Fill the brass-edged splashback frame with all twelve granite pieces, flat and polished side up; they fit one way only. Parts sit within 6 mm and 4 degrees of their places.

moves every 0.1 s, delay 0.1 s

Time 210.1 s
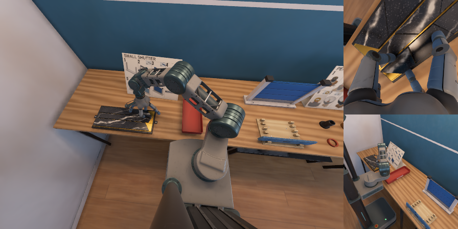C563 R448680349497598482508518598043t500468658i605500652m500531658r395500652e504579332 E506563

hold
R501502501t500503499m500496498
Rt500501500i499500500m500499500r501500500
Rt500499500i499500501m500501501r501500501
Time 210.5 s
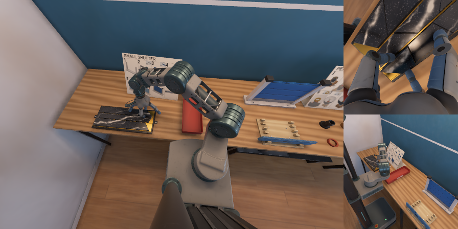C563 R448680350497598482508519598044t500467658i607500651m500530657r393500651e505579333 E506563

Rt500497500i499500501m500503500
Rt500495500m500505500
Rt500495500i508500495m500505500r492500495
R500501499i513500491r488500491
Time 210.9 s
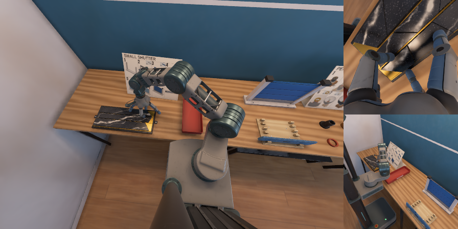C563 R448680350497598482509518598051t500464658i606500651m500534658r393500651e505579333 E506563

Rt500497500i513500490r489500492
Ri510500492r491500492
Ri506500495r493500494
Ri504500497
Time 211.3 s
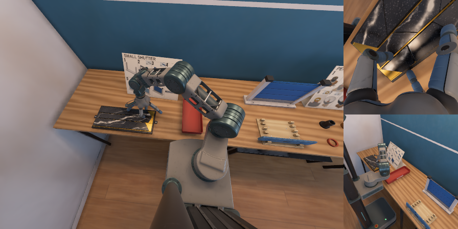C563 R448680350497598482508518598056t500461658i621500641m500536658r380500642e505579333 E506563

Rt500500499
Ri501500499
R500499500t500501500r499500499
R500497500t500502501
R500492500t500500501m500502500
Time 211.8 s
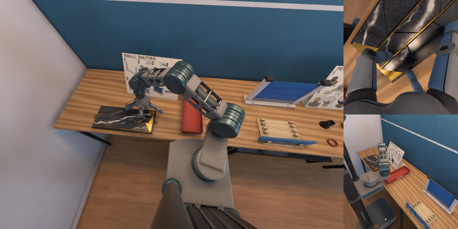C563 R448680350497598482508518598055t500462657i624500638m500536658r376500638e505579332 E506563

R501479500501500501500
R502465500502500502500t500496500m500504500e514481492
R506450501508502506500t500497500e529470479
R511442502515503511500t500496500m500505500e544460464
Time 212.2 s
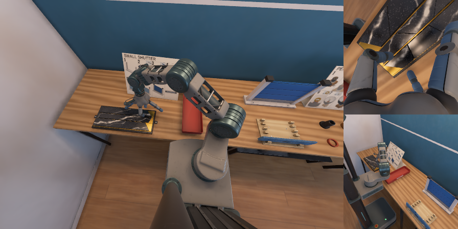C563 R449669350495599485508515598060t500460658i624500638m500539658r376500638e512571328 E506563

R522442502520505515500t500496500m500504500
R531450504521507516500t500496500m500505500
R538466508514508512500t500496500m500505500
R541481510506507507500t500496500m500505500
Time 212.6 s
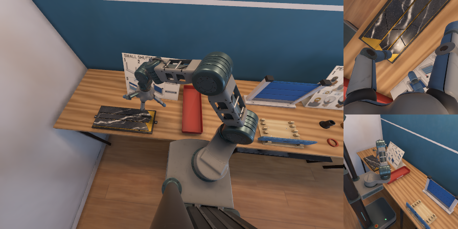C563 R458646352474595514516490598070t500455658i624500638m500544658r376500638e536554310 E506563

R540494511503507505500t500495500m500505500
R538501510504507506500t500495500m500505500
R533504507507506509500
R525505505509505511500
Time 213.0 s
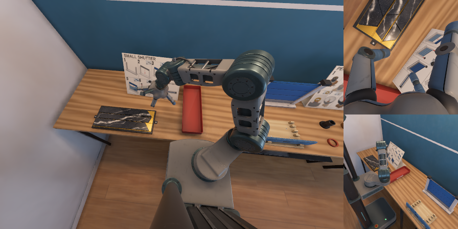C563 R475644357466591523528486595082t500449658i624500638m500550658r376500638e550549303 E506563

R515504502508503509500
R507502501505501506500
R503501501
hold
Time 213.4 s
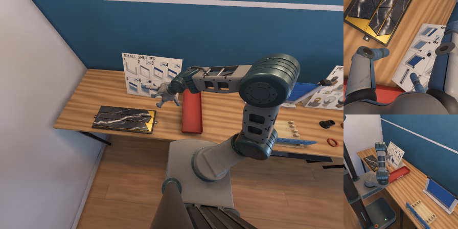C563 R481645358457584533533480592084t500449658i624500638m500551658r376500638e554548299 E506563

hold
hold
hold
hold
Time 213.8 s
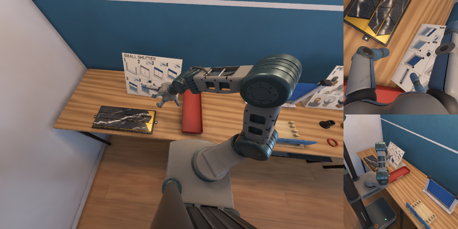C563 R481645358457584533533480592084t500449658i624500638m500551658r376500638e554548299 E506563

hold
hold
hold
hold
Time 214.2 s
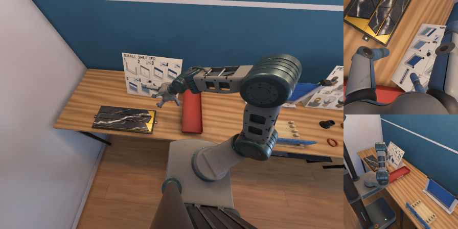C563 R481645358457584533533480592084t500449658i624500638m500551658r376500638e554548299 E506563

done
